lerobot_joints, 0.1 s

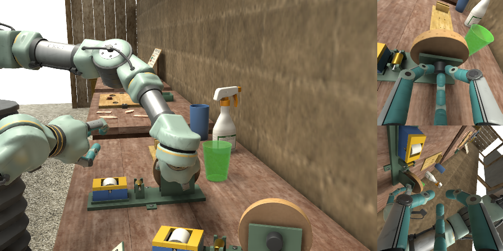R joints 43 26 -55 118 -109 48 129, 398 112 202, 0 98 -21, -19 20 96, 27, tips 0 -21 146, 19 11 147, -19 11 146. L joints 88 2 -134 53 -138 134 63, 549 258 80, -24 80 -55, 51 58 63, 13, tips 0 19 146, 17 -10 146, -5 0 140. Torso joints 428. Base. Camera 826 -623 420, -27 94 -23, 96 28 0
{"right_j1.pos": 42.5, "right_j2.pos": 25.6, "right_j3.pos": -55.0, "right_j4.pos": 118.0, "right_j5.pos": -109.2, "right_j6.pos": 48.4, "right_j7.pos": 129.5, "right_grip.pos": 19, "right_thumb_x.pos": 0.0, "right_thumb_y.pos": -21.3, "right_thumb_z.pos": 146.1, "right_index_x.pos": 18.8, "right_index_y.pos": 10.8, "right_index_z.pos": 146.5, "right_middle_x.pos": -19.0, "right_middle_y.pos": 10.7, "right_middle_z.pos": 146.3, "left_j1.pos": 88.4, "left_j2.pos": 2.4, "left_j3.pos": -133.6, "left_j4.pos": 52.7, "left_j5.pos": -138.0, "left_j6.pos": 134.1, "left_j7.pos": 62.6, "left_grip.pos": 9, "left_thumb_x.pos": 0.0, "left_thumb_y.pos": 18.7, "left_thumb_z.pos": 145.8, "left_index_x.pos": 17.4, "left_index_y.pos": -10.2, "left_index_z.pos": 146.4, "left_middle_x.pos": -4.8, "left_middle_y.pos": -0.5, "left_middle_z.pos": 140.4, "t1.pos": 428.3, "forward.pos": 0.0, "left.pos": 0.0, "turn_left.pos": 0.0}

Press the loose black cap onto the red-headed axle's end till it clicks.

{"right_j1.pos": 42.7, "right_j2.pos": 25.2, "right_j3.pos": -55.3, "right_j4.pos": 118.3, "right_j5.pos": -110.4, "right_j6.pos": 48.5, "right_j7.pos": 130.6, "right_grip.pos": 19, "right_thumb_x.pos": 0.0, "right_thumb_y.pos": -22.0, "right_thumb_z.pos": 146.3, "right_index_x.pos": 18.5, "right_index_y.pos": 11.1, "right_index_z.pos": 146.8, "right_middle_x.pos": -19.1, "right_middle_y.pos": 10.7, "right_middle_z.pos": 146.3, "left_j1.pos": 89.5, "left_j2.pos": 7.2, "left_j3.pos": -132.9, "left_j4.pos": 60.0, "left_j5.pos": -138.9, "left_j6.pos": 133.4, "left_j7.pos": 66.6, "left_grip.pos": 0, "left_thumb_x.pos": 0.5, "left_thumb_y.pos": -0.8, "left_thumb_z.pos": 135.8, "left_index_x.pos": -4.7, "left_index_y.pos": 8.7, "left_index_z.pos": 130.4, "left_middle_x.pos": -0.4, "left_middle_y.pos": -1.0, "left_middle_z.pos": 139.4, "t1.pos": 428.3, "forward.pos": 0.2, "left.pos": -0.3, "turn_left.pos": -0.1}
